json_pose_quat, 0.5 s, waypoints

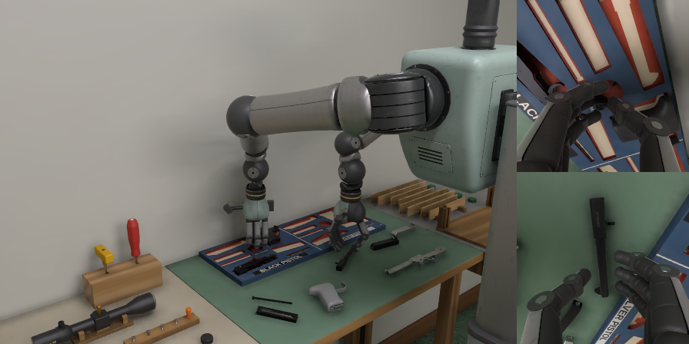R 409 -34 43, 0 -1 -100, 89 46 0, 30, tips 0 -25 145, 23 22 146, 0 23 146, -23 23 146. L 597 169 43, 2 -1 -100, 87 -50 2, 13, tips 0 14 144, 23 -2 144, 0 -17 147, -23 -8 145. Base. Camera -533 1021 739, 75 -58 -32, -61 -79 0
{"right": {"position": [0.409, -0.034, 0.043], "rotation": [0.001, 0.519, 0.855, -0.003], "gripper": 0.030, "thumb": [0.000, -0.025, 0.145], "index": [0.023, 0.022, 0.146], "middle": [0.000, 0.023, 0.146], "ring": [-0.023, 0.023, 0.146]}, "left": {"position": [0.597, 0.169, 0.043], "rotation": [0.006, 0.866, 0.500, 0.005], "gripper": 0.013, "thumb": [0.000, 0.014, 0.144], "index": [0.023, -0.002, 0.144], "middle": [0.000, -0.017, 0.147], "ring": [-0.023, -0.008, 0.145]}, "base": [0.000, 0.000, 0.000]}

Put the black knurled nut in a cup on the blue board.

{"right": {"rotation": [0.001, 0.519, 0.855, -0.002], "thumb": [0.000, -0.024, 0.145], "index": [0.023, 0.023, 0.147], "middle": [0.000, 0.024, 0.147], "ring": [-0.023, 0.024, 0.147]}, "left": {"position": [0.598, 0.168, 0.039], "gripper": 0.000, "thumb": [0.000, 0.007, 0.141], "middle": [0.000, -0.005, 0.143], "ring": [-0.023, -0.009, 0.145]}}
